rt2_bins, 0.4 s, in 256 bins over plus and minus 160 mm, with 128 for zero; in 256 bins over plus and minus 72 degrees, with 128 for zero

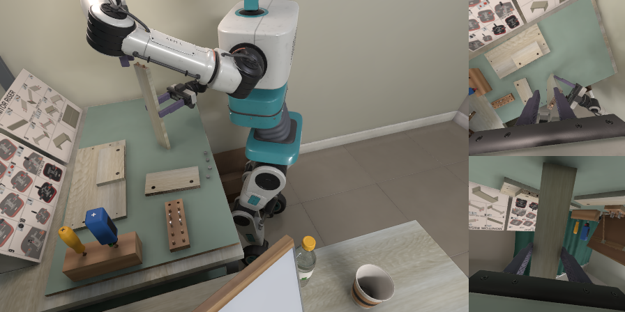R 432 97 958, 42 91 0, -91 42 0, 70. L 461 127 1173, 0 0 -100, 21 -98 0, 37. Base. Camera -105 863 1534, 20 -69 -69, -97 -25 -4

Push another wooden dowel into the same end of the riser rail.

0 128 128 128 128 128 128 136 160 166 60 128 128 192 55 128 128 128
